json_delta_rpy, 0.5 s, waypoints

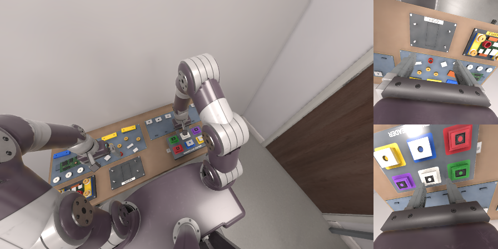R 372 -175 68, 0 0 -100, 4 100 0, 50. L 332 219 164, 0 0 -100, 0 100 0, 94. Base. Camera 5 -30 744, 49 -24 -84, -43 -90 0

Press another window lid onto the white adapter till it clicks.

{"right": {"position": {"x": 161.9, "y": 25.0, "z": -20.6}, "rotation": {"roll": 0.4, "pitch": -0.6, "yaw": -4.1}}, "left": {"position": {"x": 0.1, "y": 0.1, "z": -0.2}, "rotation": {"roll": 0.0, "pitch": 0.1, "yaw": 0.0}}}
